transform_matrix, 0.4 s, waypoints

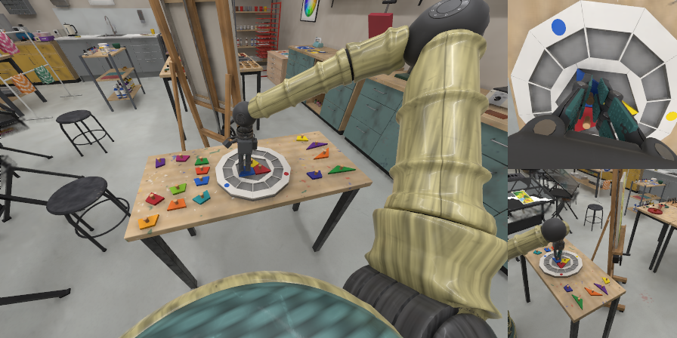R 654 -189 854, -4 6 -100, 96 -28 -6, 13. Base. Head -21 43. Camera 128 -30 1349, 68 -26 -68, -36 -93 0
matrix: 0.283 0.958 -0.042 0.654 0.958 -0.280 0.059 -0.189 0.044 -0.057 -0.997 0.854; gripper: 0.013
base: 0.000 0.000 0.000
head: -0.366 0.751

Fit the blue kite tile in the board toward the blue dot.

matrix: 0.282 0.959 -0.025 0.654 0.959 -0.281 0.034 -0.189 0.026 -0.034 -0.999 0.853; gripper: 0.000
head: -0.365 0.751
